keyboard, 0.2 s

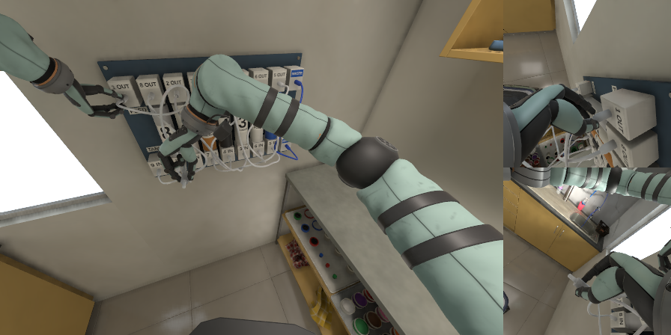R -147 248 268, 1 100 -8, -99 0 -17, 3, tips 11 28 105, 13 49 105, 6 38 53. L -350 146 452, 46 28 84, 38 -92 10, 10, tips 12 -27 105, 18 -50 106, 3 -50 105. Base. Head 4 38. Camera 1502, 0 64 77, 100 0 0

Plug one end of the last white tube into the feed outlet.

R> a14 f20 s8 x3 L> z17 thumb 0 2 0 index -1 -1 0 middle 1 -2 1
